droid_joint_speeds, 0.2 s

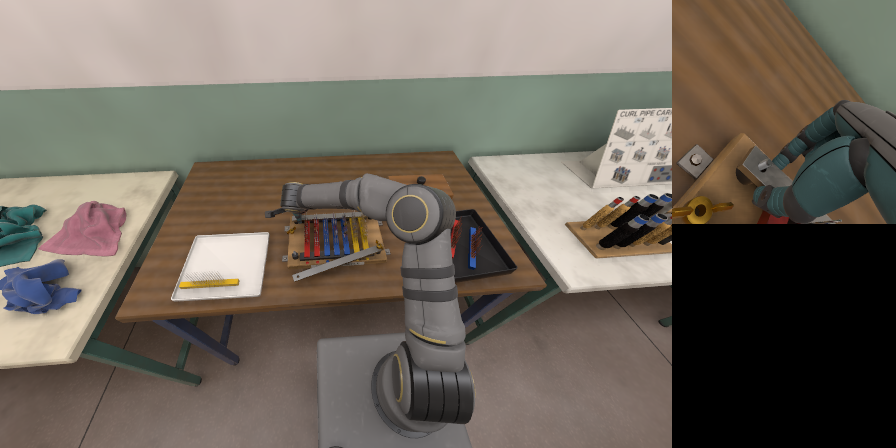R joints 8 46 52 92 -82 47 80, 551 237 46, 0 -1 -100, 100 1 0, 10, tips 13 22 104, 13 53 105, 5 37 53. Torso joints 508. Base. Head -4 50. Camera 17 154 636, 64 -5 -77, -7 -100 0

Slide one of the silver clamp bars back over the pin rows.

[0.13, -0.18, 0.16, 0.01, 0.24, 0.04, -0.23, 0.85, 0.000, -0.015, 0.001, -0.001, 0.009, 0.001, 0.000, 0.000, 0.000, 0.000, 0.000, 0.000, 0.00, 0.00, 0.00]
